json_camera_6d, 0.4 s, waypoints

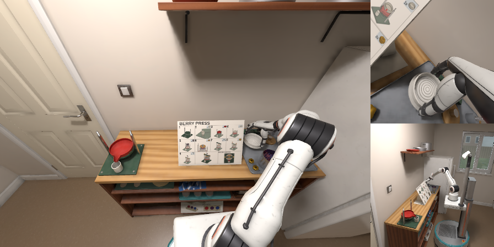R 509 109 939, 1 75 67, -37 -62 69, 115, tips 22 -1 178, 34 136 179, 9 136 178, -14 60 80, -31 59 73. Base. Camera 775, 0 -76 -65
{"arm": {"position": [0.509, 0.109, 0.939], "rotation": [-0.928, 0.255, -0.273, -0.373, -0.616, 0.694], "gripper": 0.115, "thumb": [0.022, -0.001, 0.178], "index": [0.034, 0.136, 0.179], "middle": [0.009, 0.136, 0.178], "ring": [-0.014, 0.060, 0.080], "little": [-0.031, 0.059, 0.073]}, "base": [0.000, 0.000, 0.000]}

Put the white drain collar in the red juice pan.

{"arm": {"position": [0.509, 0.034, 0.875], "rotation": [-0.928, 0.253, -0.275, -0.373, -0.614, 0.695], "gripper": 0.101, "thumb": [0.023, 0.045, 0.176], "index": [0.032, 0.114, 0.181], "middle": [0.009, 0.111, 0.176], "ring": [-0.014, 0.061, 0.079], "little": [-0.031, 0.060, 0.073]}, "base": [0.000, 0.000, 0.000]}
